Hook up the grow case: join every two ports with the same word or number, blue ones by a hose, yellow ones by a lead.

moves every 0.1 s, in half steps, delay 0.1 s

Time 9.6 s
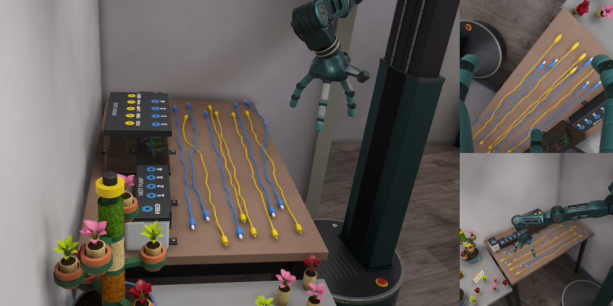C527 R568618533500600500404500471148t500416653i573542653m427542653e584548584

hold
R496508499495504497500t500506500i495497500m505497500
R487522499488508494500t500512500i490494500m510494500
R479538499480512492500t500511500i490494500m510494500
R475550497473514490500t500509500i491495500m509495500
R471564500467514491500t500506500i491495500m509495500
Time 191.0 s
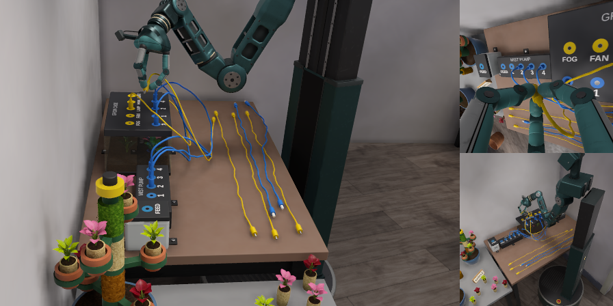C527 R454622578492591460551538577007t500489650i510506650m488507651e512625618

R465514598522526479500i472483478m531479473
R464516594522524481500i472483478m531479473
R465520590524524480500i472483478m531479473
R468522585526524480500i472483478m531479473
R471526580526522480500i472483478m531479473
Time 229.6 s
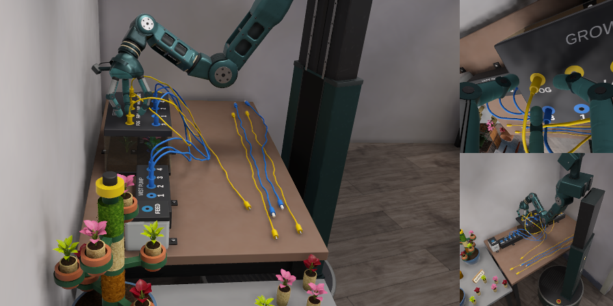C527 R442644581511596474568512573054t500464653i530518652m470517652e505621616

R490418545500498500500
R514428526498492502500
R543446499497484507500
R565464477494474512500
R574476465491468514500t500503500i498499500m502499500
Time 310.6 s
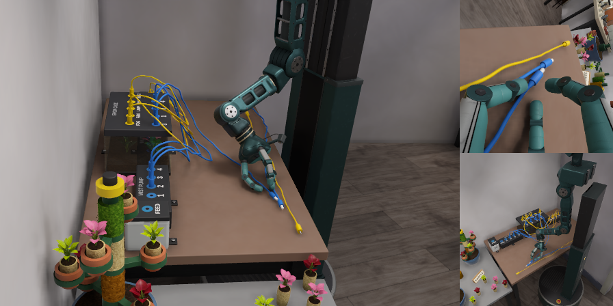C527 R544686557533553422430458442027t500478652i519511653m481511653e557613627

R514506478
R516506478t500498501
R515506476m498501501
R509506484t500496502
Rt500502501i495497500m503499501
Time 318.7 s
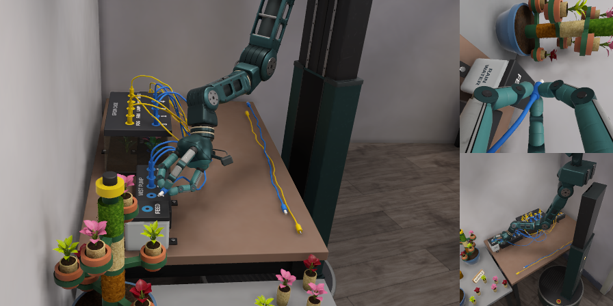C527 R478655496450542424433426503008t500486651i510506650m489506650e531607594

R487490517497532476500
R487490517497532476500
R487492517497532476500m521489486
R487494517497532476500
R487494517497532476500
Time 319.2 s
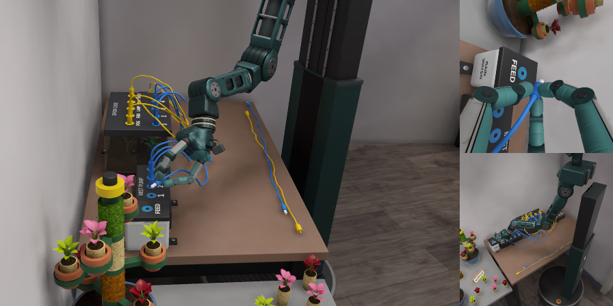C527 R474652501440552439423442526008t500486651i510506650m489506650e532608595

R487496517497532476500
R487498517496530474500
R489500517496530474500i477488483m521489486
R489500517496532474500m521489486
R489502517495532477500i477488483m521489486
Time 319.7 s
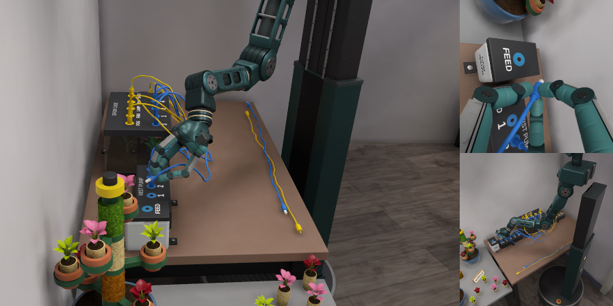C527 R471652506439565455422461550008t500486651i510506650m489506650e531607595

R489502517495530477500i477488483m521489486
R491504516494530475500i477488483m521489486
R491504514496530474500i477488483m521490486
R491506514496530474500i477488483m521490486
R491506514494530475500i477488483m521490486
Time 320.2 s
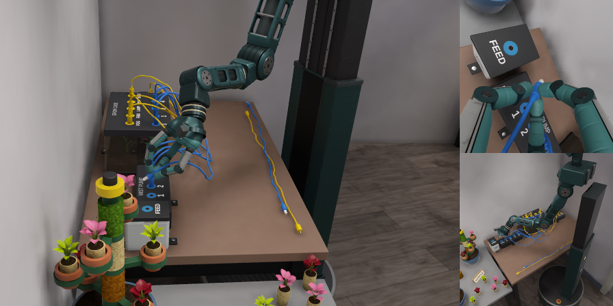C527 R469653510444577468433480571008t500486651i510506650m489506650e529607594

R493508516494532475500i477488483m521490486
R493508516496530474500i477488483m521490486
R493508514496530474500i477488483m521490486
R493508514494530475500i477488483m521490487
R495510513494530473500i477488483m521490487
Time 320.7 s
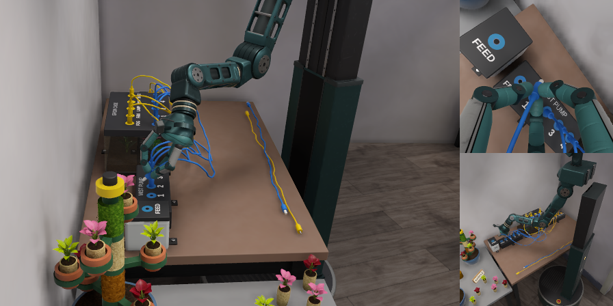C527 R467656514456587479452498588008t500486651i510506650m489506650e526606593

R495510513494530473500i477488483m521490487
R494510512494530475500i477488483m522490486
R494512512494528475500i477488483m522490486
R494510510494528473500m522490486
R496510509494528473500i477488482m522490486
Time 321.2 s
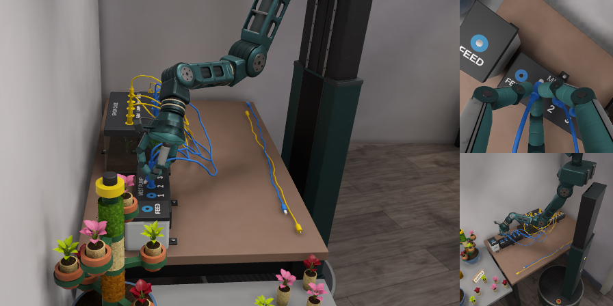C527 R466659518474595483478511597008t500486651i510506650m489506651e523604593

R496512511496528472500i477488482m522490486
R496512511496528472500i477488482m522490486
R496510509494530473500i477488483m522490487
R496510509494530473500i477488483m522490487
R497510507494528473500i477488482m522491486
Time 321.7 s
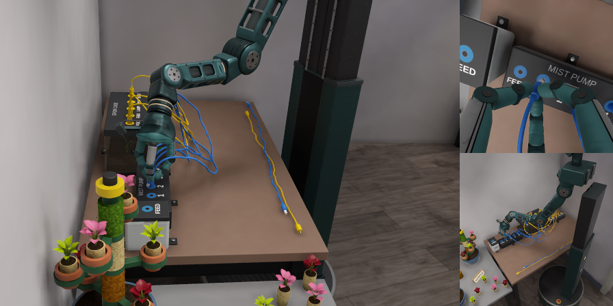C527 R466662520494598483508517598008t500486651i510506650m489506651e519603592

R495512507494526473500i477488483m522491486
R497514507493526471500i479488485m522487484
R497514507494526473500
R497512505495522479500
R499510504497514486500
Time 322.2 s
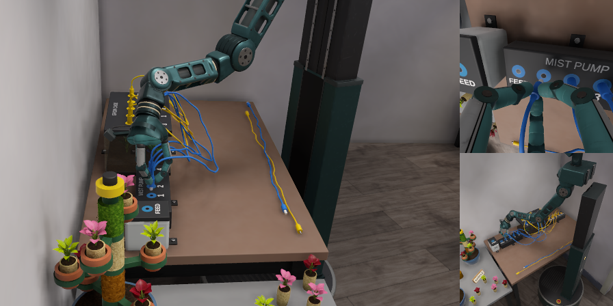C527 R466665522514596477535517592008t500486651i510506650m489506651e514601592

hold
hold
hold
hold
R498508500496500499500t500519489i477487483m523486482
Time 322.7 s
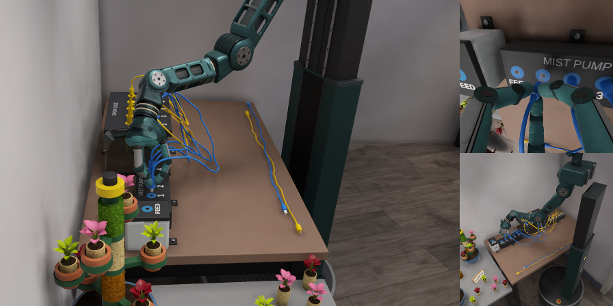C527 R466666522517595475540516590008t500486651i510506650m489506651e513600592

R495514503494500499500t500520488i476486482m525486481
R497512503
R502508500498500500500
R506508499
R506508499
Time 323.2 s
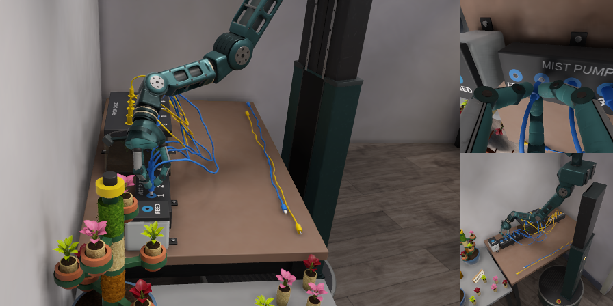C527 R465669522518594472540519590008t500486651i510506650m490506651e513600593

R502510500
R500512500502500502500
R502516500505500503500t500522487i474485480m526485479
R504520499505500503500t500525485i471483476m529483475
R504524499504500501500t500527482i468482472m532481471
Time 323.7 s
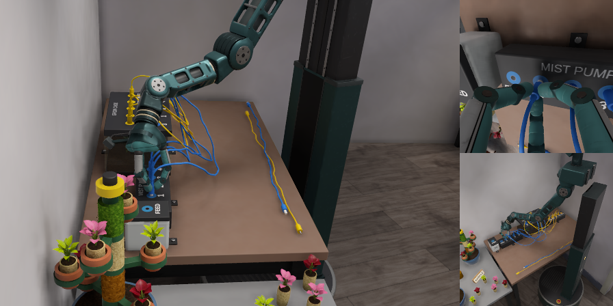C527 R466671522516595474539518590008t500487651i510506650m490506650e513600592

R504526499504500501500t500529481i467481470m533481470
R506530501
R506534501
R506530499
R506526499
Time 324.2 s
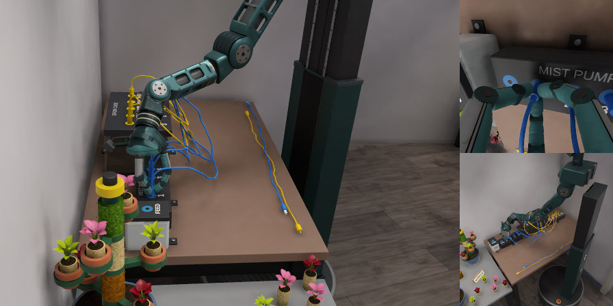C527 R465673522514596474540518590007t500487650i509505649m490506650e512599591

R504512499
R502498500
R502496500
R502496500502500500500
Rt500525483i470483474m531482474
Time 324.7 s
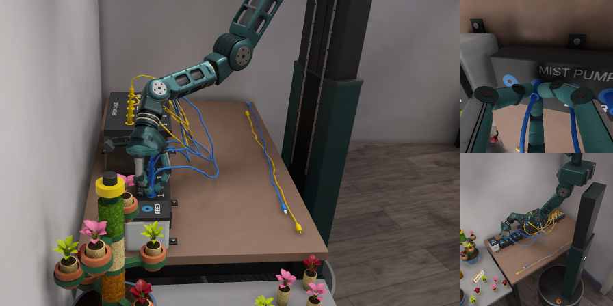C527 R465673522515596476539517590007t500487650i509505650m490506650e513600592

Rt500521488i475486481m525485481
hold
Rt500515492i482490488m518489487
Rt500502498i497498497m504498497
Rt500493501i508505502m492504502
Rt500491501i510506502m491505502
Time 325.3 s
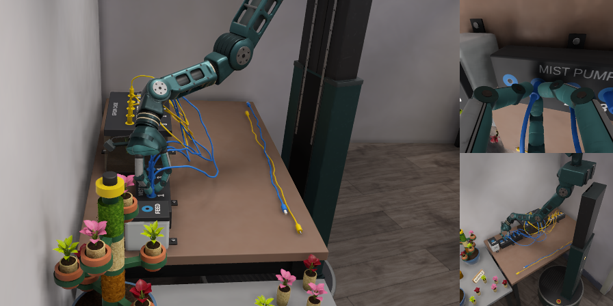C527 R466672522515596476539516590009t500486651i510506650m489506651e513600591

Rt500491502i510506503m490506502
Rt500496501i505503501m495503501
Rt500500501i501501500m499501500
R498498502t500498500i502501500m498501500
R497486503t500492500i507504500m493504500
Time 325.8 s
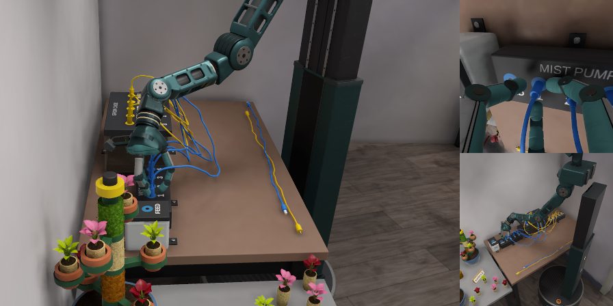C527 R466672522515596476539516590030t500477653i520512652m480512653e513600591

R495470507t500486500i512507500m488507500
R489446515t500487500i512507500m488507500
R481428527
R473410535
R470406541
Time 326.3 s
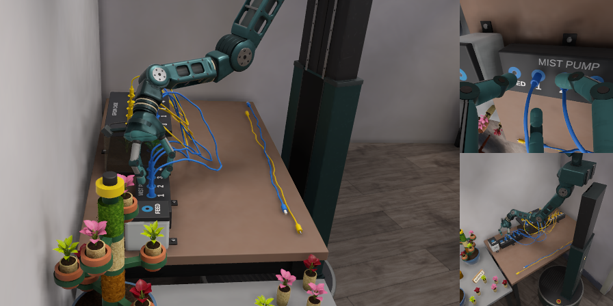C527 R463662525514596476539517590059t500462653i533519653m467519653e514601594

R476416550
R489432560500502498500
R496440575498508498500
R499438586494512501500t500503500i497499500m503499500
R502442598495516503500t500509500i493496500m507496500
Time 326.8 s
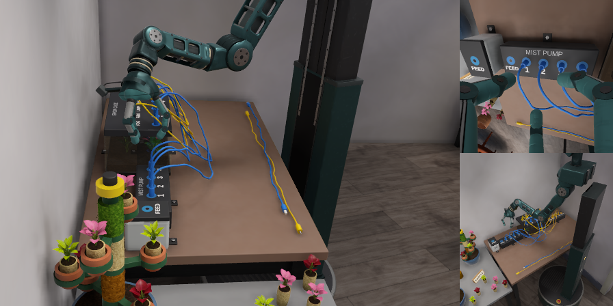C527 R458641539514596475542518589062t500461653i534520653m466520653e514604601

R504448602495520503500t500513500i490494500m510494500
R509454605497520505500t500513500i489494500m511494500
R513460606497520507500t500506500i491495500m509495500
R518468607500518508500t500504500i495497500m505497500
R520474608502518508500t500504499i497498499m503498499
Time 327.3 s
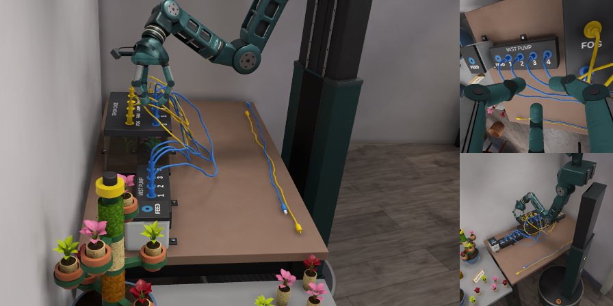C527 R460628566504595468555524580034t500476653i522513653m478513653e523609614

R522480608506516507500t500511496i489494495m511494495
R526486609508514508500t500501500i499499500m501499500
R530492608508514508500t500497501
R534496607510514508500
R538500606512512508500
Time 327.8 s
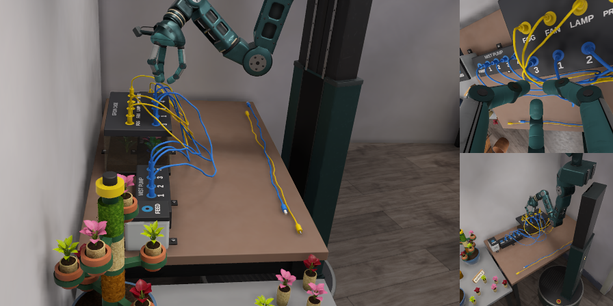C527 R466623594492596472564526572023t500480652i517510652m483510652e534612622

R540506606514510507500
R544512605514510507500
R546514603516510509500
R547518600518510508500
R549522600520510506500
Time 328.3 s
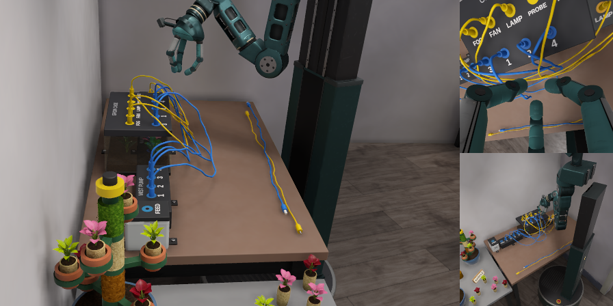C527 R476624622482597484569524568027t500478652i519511652m481511652e546614623

R551526599520510506500
R552528597522508505500
R554532594521508503500
R556534592523508503500
R559538591525508503500
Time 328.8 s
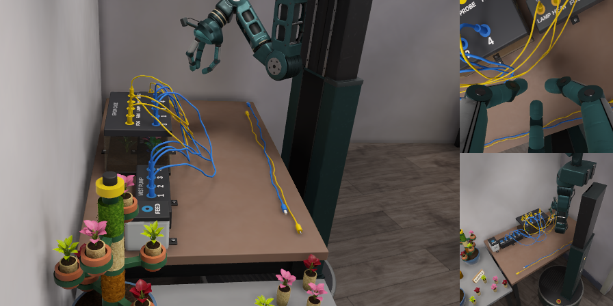C527 R489630647476597502574517566027t500478652i519511652m481511652e553614617

R559540589526508505500
R560544587527506502500
R562546586527506502500
R562548584529506500500
R562550583531508499500
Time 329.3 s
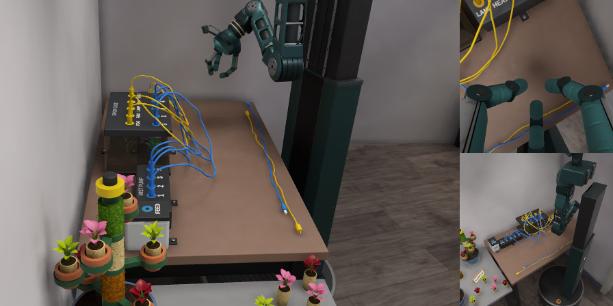C527 R505640671473593524577506563027t500478652i519511652m481511652e553613610

R563554580533506499500
R565558578534506498500
R564560576536506496500
R563562572538506496500
R560562566539506493500
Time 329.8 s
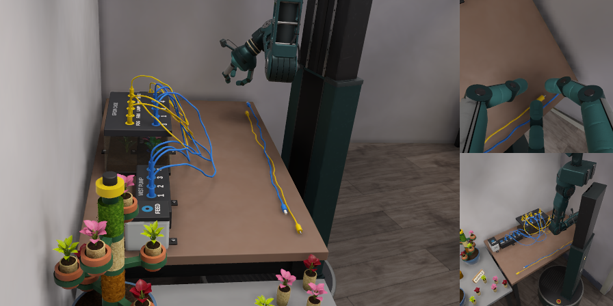C527 R521653692475583550581489558027t500478652i519511652m481511652e550613607

R557562561539506491500
R549560555539504491500
R541556546537504492500
R527538529525502492500
hold
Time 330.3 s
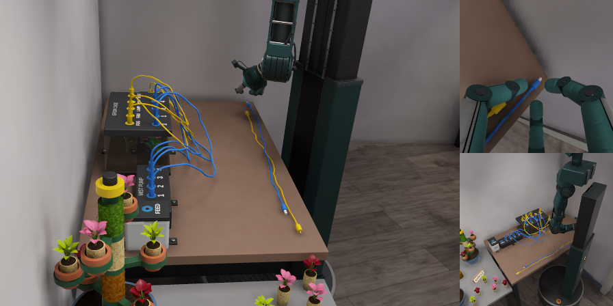C527 R534668708481562576582467547027t500478652i519511652m481511652e547613609

hold
hold
R503512505500502498500
R507522513
R507524513502502498500
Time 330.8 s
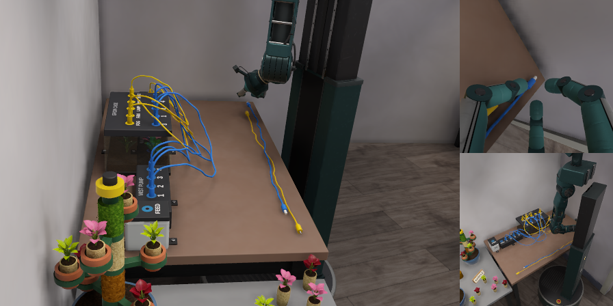C527 R536670709484559579581463545027t500478652i519511652m481511652e547613609

R506512507503502497500
hold
hold
R500500500
hold
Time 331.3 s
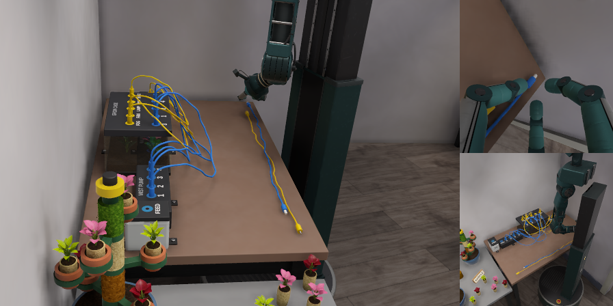C527 R537673711485558580581461544027t500478652i519511652m481511652e547613611

hold
hold
hold
hold
R500504498
R500516500e500514500
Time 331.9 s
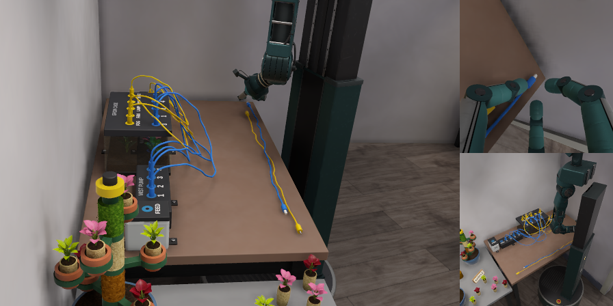C527 R537673711485558580581461544027t500478652i519511652m481511652e547613611

R500526500e500528500
R500526500e500530500
R500514500e500516500
hold
R500500500
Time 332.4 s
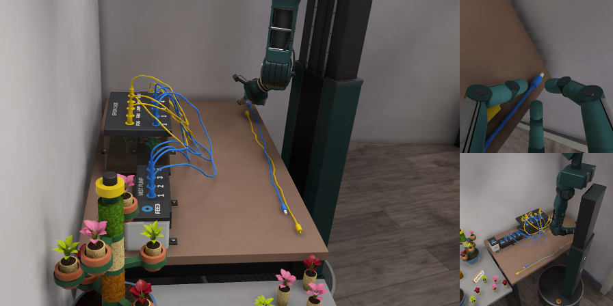C527 R537678711485558580581461544027t500478652i519511652m481511652e547618611

hold
hold
R504512516504506501500
R507522533508512500500
R509526541508514498500
R509526541508514498500
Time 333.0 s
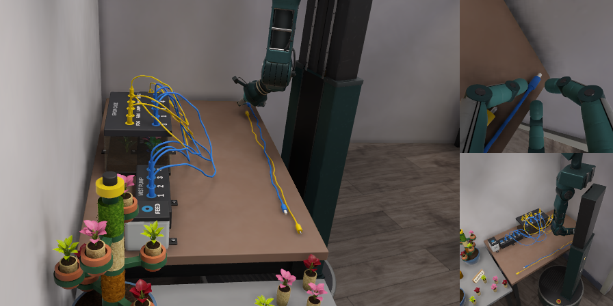C527 R538681716490555583583459538027t500478652i519511652m481511652e548618613

R504526534
R500522527502504500500
R498518517
R497514507
R500508502
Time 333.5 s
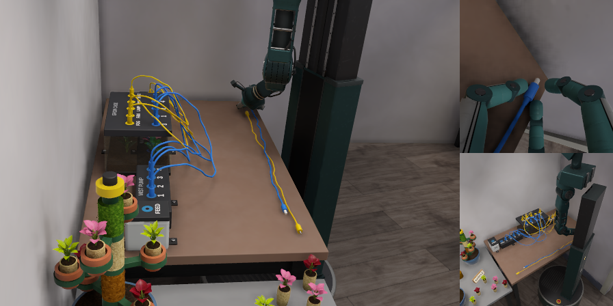C527 R539687723495553585585458532026t500479652i519511652m482511652e550619621

hold
Rt500498501m498501501
Rt500503501i496498500m503498501
hold
Rt500504500i496497500m504498500
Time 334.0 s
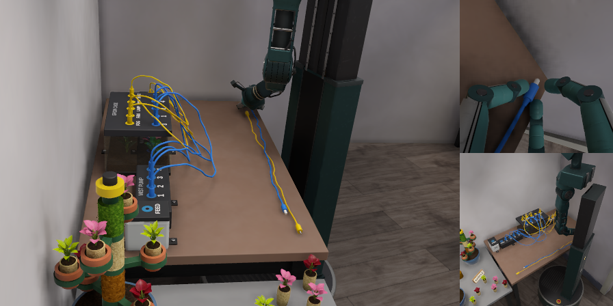C527 R539687723495553585585458532022t500481652i517510653m484509652e550619622

Rt500502499i496498498m503498498
Rt500506498i491495496m508495496
Rt500510496i487493493m513493493
R500502498t500509496
Rt500507497i495497498m510494496
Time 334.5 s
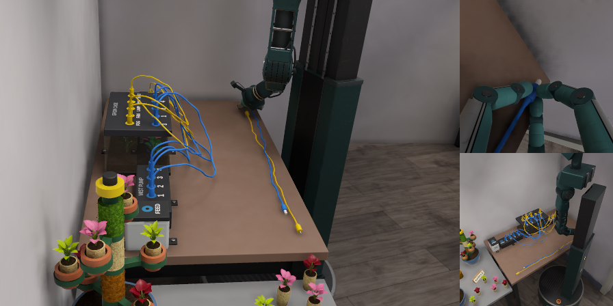C527 R539687723495553585585458532007t500485651i506503648m488507651e550619622

Rt500504498i503502502m505497498
R500498498t500505498i503501502m507496497
R500492500t500506497i501500500m508495495
R495480497500500502500t500505497i501500500m507496496
R490466494501500504500t500503498i503502501m504498498
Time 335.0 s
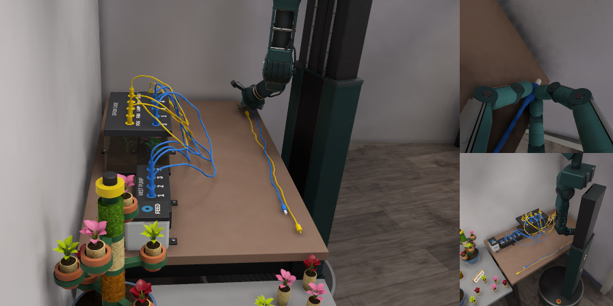C527 R539686723494553584585458532007t500485652i506503648m488507651e550619621

R477454487502498510500i503502502
R455444483504496520500t500504499
R432440480506494525500
R418440482505494530500t500505498m504497498
R408442482503494532500t500506497i498499499m506496497
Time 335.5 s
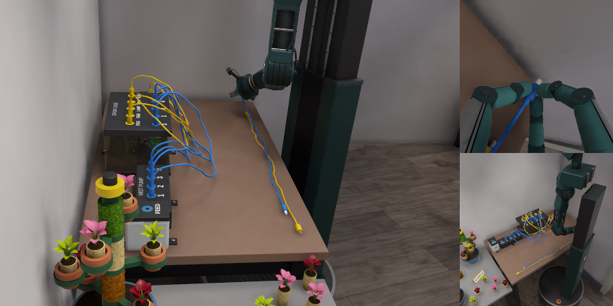C527 R528673719485550585589470534010t500484652i508505650m487507652e549618614

R404448485503494532500t500507497i497498498m507495496
R402454483502494528500i496497497m509494495
R400456484502496526500t500508496i495497497m510494494
R398460484501496524500t500509496m511493494
R396464484499496525500m511493494
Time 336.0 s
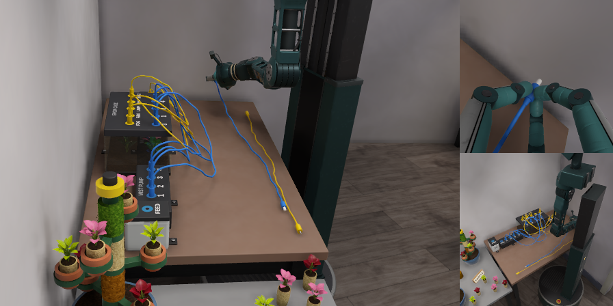C527 R502660714470543585593493537005t500485651i504502647m488507651e552618610

R395468487499496525500m511493494
R393474487499496523500m511493494
R390484486497496523500
R391494488497496523500
R403510489495496522500t500508496i499500500m509494495
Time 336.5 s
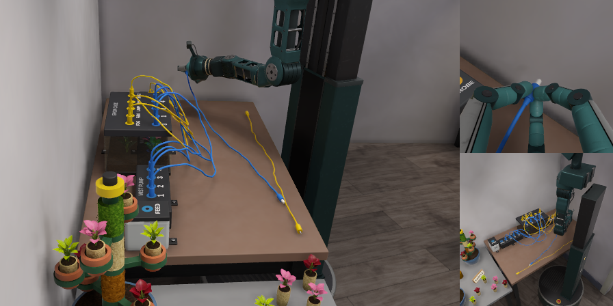C527 R474654710459537583591514539005t500485652i504502647m488507651e553618617

R424528490494496518500t500509496i498499499m510493495
R450546495493498514500
R473560498492500510500t500506497i502501501m506495497
R488564501494500508500m506495496
R496558501m506495496
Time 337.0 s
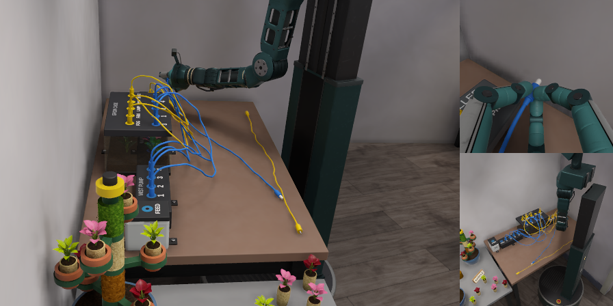C527 R459664708454536581588527538006t500485652i504502647m488507652e544618627

R496546501498500502500t500503498i504502502m503497498
R494532499498500500500i504502502m503497498
R491518498m503497499
Rm503497499
hold
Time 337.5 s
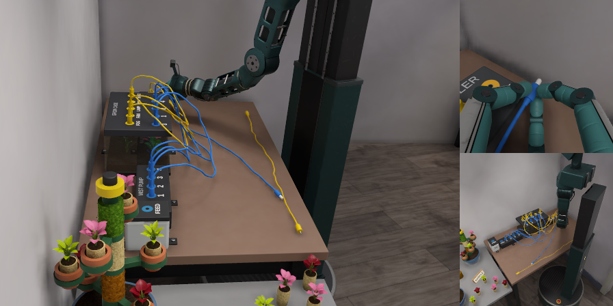C527 R457673708453537580588529538010t500485651i508505649m487508652e538617633

Rm504496498
hold
hold
R498502500t500502500i501501501m503497498
R495508503m502498499
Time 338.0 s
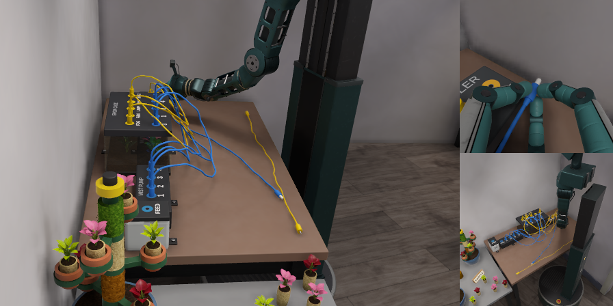C527 R457673708453537580588529538010t500485651i508505649m487508652e538617633

R492510502i502501501m502498499
R492508500m502498499
R494506499m502498499
R493508497500502500500
R491510498
